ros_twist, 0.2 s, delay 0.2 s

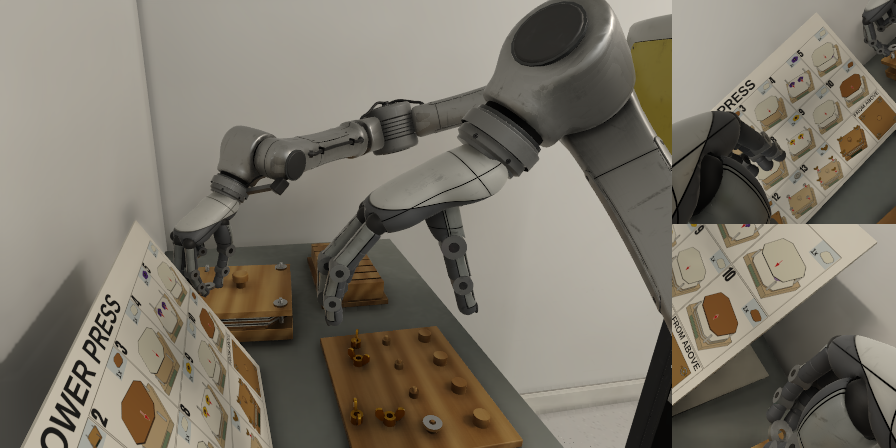R 775 -79 121, -1 0 -100, 72 69 -1, 16, tips 16 34 134, 26 64 135, 7 67 136, -11 46 60. L 520 218 257, 0 0 -100, -100 0 0, 104, tips 9 10 133, 25 -112 135, 6 -113 135, -11 -113 131. Base. Camera 599 571 454, -5 -94 -33, -100 5 2

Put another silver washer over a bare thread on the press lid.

right_twist: {linear: {x: 0.030, y: -0.018, z: -0.002}, angular: {x: -0.04, y: 0.00, z: -0.09}}
right_gripper: {position: 0.001}
right_thumb: {thumb_x: 0.000, thumb_y: 0.000, thumb_z: 0.000}
right_index: {index_x: 0.000, index_y: 0.000, index_z: 0.000}
right_middle: {middle_x: 0.000, middle_y: 0.000, middle_z: 0.000}
right_ring: {ring_x: 0.000, ring_y: 0.000, ring_z: 0.000}
left_twist: {linear: {x: 0.000, y: 0.000, z: 0.000}, angular: {x: 0.00, y: 0.00, z: 0.00}}
left_gripper: {position: 0.104}
left_thumb: {thumb_x: 0.000, thumb_y: 0.000, thumb_z: 0.000}
left_index: {index_x: 0.000, index_y: 0.000, index_z: 0.000}
left_middle: {middle_x: 0.000, middle_y: 0.000, middle_z: 0.000}
left_ring: {ring_x: 0.000, ring_y: 0.000, ring_z: 0.000}
cmd_vel: {linear: {x: 0.000, y: 0.000}, angular: {z: 0.00}}
